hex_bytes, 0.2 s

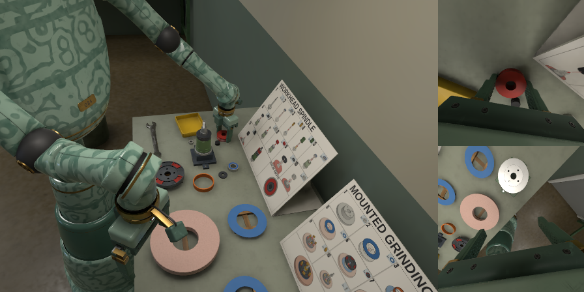R -109 532 296, 0 100 0, -39 0 -92, 110. L 66 798 964, 0 100 1, 59 1 -81, 57. Base. Camera 811, 4 67 75, 100 -6 0

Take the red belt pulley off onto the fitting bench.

8008008008008008000007FF7F87F480080080091C800800800
